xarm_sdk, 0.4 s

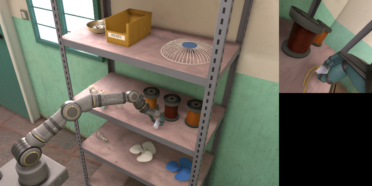R 610 -368 40, 20 -10 -97, 17 -98 13, 21, tips 13 23 104, 17 56 105, 3 56 105. Camera -337 -843 937, 71 44 -55, 53 -85 0
arm.set_servo_cartesian([610.4, -368.3, 39.8, 172.4, -10.4, 11.3])
arm.set_gripper_position(223)
arm.move_thumb(12.8, 22.5, 104.3)
arm.move_index(17.2, 56.1, 105.2)
arm.move_middle(3.1, 56.5, 105.2)

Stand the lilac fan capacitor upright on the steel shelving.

arm.set_servo_cartesian([612.8, -353.3, 51.6, 171.0, -30.9, 6.7])
arm.set_gripper_position(65)
arm.move_thumb(14.8, 41.7, 98.1)
arm.move_index(16.9, 42.8, 101.1)
arm.move_middle(3.4, 49.4, 102.9)
